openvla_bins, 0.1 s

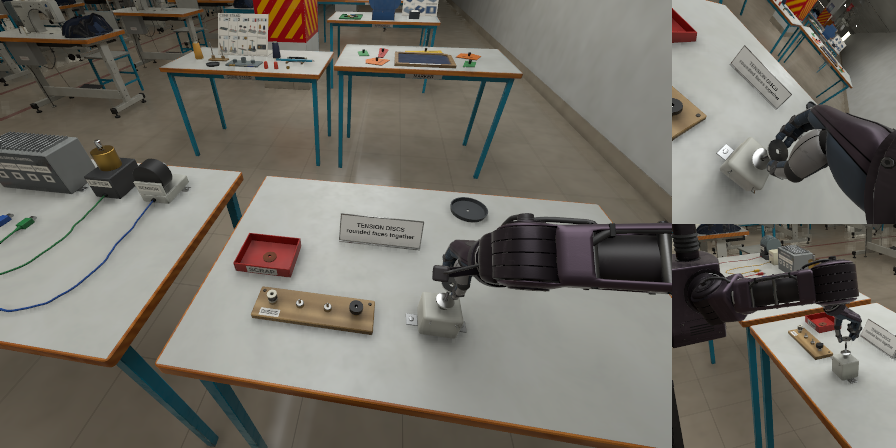R 195 99 503, 0 74 67, 9 -67 74, 27, tips 13 19 104, 20 59 105, 5 58 105, -8 35 50, -18 34 45. Base. Camera 539, 0 -74 -67

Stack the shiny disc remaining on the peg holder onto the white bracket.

128 129 129 128 128 128 39 128 128 128 128 128 128 128 128 128 128 128 128 128 128 128 128 128 128
